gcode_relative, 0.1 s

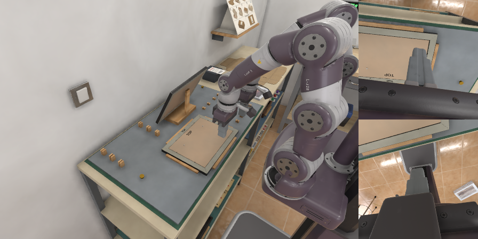R 324 -43 211, 0 0 -100, 1 -100 0, 0. L 323 135 213, -1 0 -100, 1 100 0, 0. Base. Camera 72 713 758, 49 -61 -62, -78 -63 0

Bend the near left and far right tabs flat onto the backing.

M100 (base) 6.7 -10.2 1.0
